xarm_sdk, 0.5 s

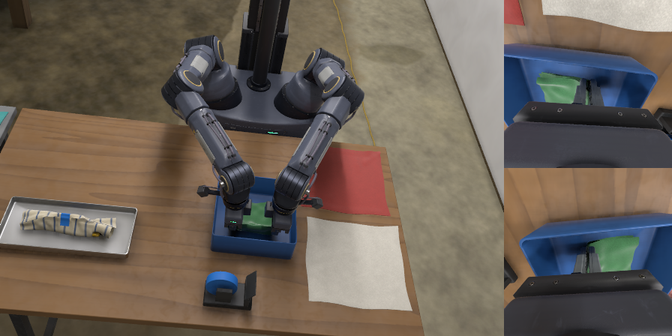R 619 -58 37, -10 3 -99, -99 -1 10, 4. L 619 64 37, -10 -4 -99, 99 0 -10, 7. Base. Camera 1533 -121 1248, -68 7 -73, -3 99 12
right.set_servo_cartesian([618.9, -57.7, 37.2, 174.2, 2.0, -89.7])
right.set_gripper_position(31)
left.set_servo_cartesian([618.9, 63.7, 37.2, -174.2, 2.1, 90.0])
left.set_gripper_position(54)
base.move(0.0, 0.0, 0.0)

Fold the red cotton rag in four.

right.set_servo_cartesian([633.4, -57.8, 43.2, 175.5, 2.2, -89.7])
right.set_gripper_position(155)
left.set_servo_cartesian([633.4, 63.8, 43.4, -175.5, 2.3, 89.9])
left.set_gripper_position(153)
base.move(0.0, 0.2, 0.0)
